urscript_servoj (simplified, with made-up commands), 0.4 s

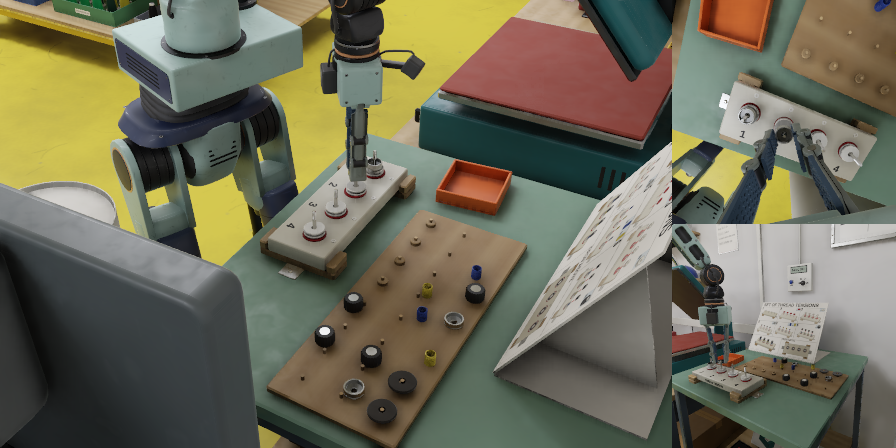R joints -15 21 -11 126 7 34 -59, 409 32 93, 0 0 -100, 85 -53 0, 25. Torso joints 443. Base. Camera 1208 -640 771, -62 49 -61, 63 78 -1
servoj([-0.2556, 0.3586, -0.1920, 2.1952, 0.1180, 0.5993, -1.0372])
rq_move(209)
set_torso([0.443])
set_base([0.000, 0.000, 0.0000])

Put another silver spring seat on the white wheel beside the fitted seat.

servoj([-0.2714, 0.4103, -0.2137, 2.2065, 0.1642, 0.5395, -1.0810])
rq_move(219)
